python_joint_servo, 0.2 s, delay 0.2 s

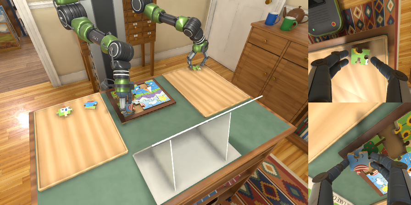R joints -18 6 82 -29 -63 -124, 523 -119 55, -2 5 -100, -86 50 4, 49, tips 0 -33 145, 12 33 146, -12 33 146. L joints 24 -13 98 -33 -61 -123, 358 406 38, -1 -1 -100, 32 95 -1, 52, tips 0 35 145, 12 -34 146, -12 -34 146. Torso joints 759. Base. Camera 1061 -284 585, -64 36 -68, 48 88 2
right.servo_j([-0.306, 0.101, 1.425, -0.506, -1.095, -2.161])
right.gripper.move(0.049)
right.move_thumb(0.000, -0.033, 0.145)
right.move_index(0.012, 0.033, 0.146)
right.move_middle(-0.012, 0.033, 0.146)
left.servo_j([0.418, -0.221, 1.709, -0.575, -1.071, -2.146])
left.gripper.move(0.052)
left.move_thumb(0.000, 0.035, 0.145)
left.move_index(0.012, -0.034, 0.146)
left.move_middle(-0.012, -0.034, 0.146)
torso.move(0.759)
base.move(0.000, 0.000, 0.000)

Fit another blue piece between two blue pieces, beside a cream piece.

right.servo_j([-0.375, 0.096, 1.397, -0.328, -0.887, -2.611])
right.gripper.move(0.034)
right.move_thumb(0.000, -0.028, 0.145)
right.move_index(0.012, 0.030, 0.146)
right.move_middle(-0.012, 0.029, 0.146)
